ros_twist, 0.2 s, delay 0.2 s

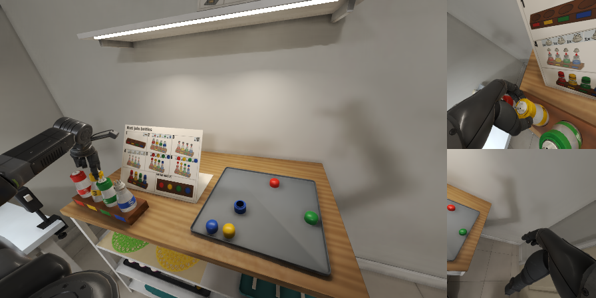R 446 -157 409, 0 0 -100, 100 0 0, 96, tips 15 -12 123, 21 106 124, 4 106 125, -13 107 122, -28 104 102. L 177 809 144, -21 -6 -98, -24 -96 11, 37, tips 19 -20 124, 23 -72 125, 6 -72 125, -10 -43 56, -22 -42 51. Base. Camera 122 62 510, 65 58 -49, 63 -77 -7

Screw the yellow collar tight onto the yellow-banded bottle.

right_twist: {linear: {x: 0.000, y: -0.004, z: 0.000}, angular: {x: 0.00, y: 0.00, z: 0.00}}
right_gripper: {position: 0.096}
right_thumb: {thumb_x: 0.000, thumb_y: 0.000, thumb_z: 0.000}
right_index: {index_x: 0.000, index_y: 0.000, index_z: 0.000}
right_middle: {middle_x: 0.000, middle_y: 0.000, middle_z: 0.000}
right_ring: {ring_x: 0.000, ring_y: 0.000, ring_z: 0.000}
right_little: {little_x: 0.000, little_y: 0.000, little_z: 0.000}
left_twist: {linear: {x: 0.027, y: 0.003, z: -0.033}, angular: {x: -0.11, y: 0.27, z: 0.01}}
left_gripper: {position: 0.022}
left_thumb: {thumb_x: 0.000, thumb_y: 0.000, thumb_z: 0.000}
left_index: {index_x: 0.000, index_y: 0.000, index_z: 0.000}
left_middle: {middle_x: 0.000, middle_y: 0.000, middle_z: 0.000}
left_ring: {ring_x: 0.000, ring_y: 0.000, ring_z: 0.000}
left_little: {little_x: 0.000, little_y: 0.000, little_z: 0.000}
cmd_vel: {linear: {x: 0.000, y: 0.000}, angular: {z: 0.00}}
